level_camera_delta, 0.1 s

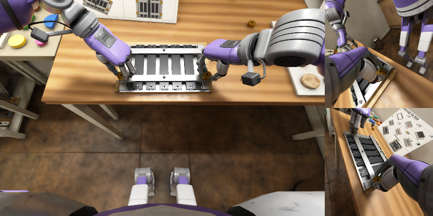R 138 381 259, 0 100 -1, -65 0 76, 19, tips 15 29 124, 24 62 125, 6 63 125, -10 42 56. L -125 381 258, 0 100 0, -91 1 42, 19, tips 15 -28 124, 23 -62 126, 5 -61 125, -10 -42 56. Base. Head 0 69. Camera 433, 0 93 36, 100 0 0

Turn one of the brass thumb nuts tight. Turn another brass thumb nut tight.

R502501499500547499485t502520493i498489497m499487495r500500500 L500500498501547500485t502478493i498513496m500509496r500501501 B500500500
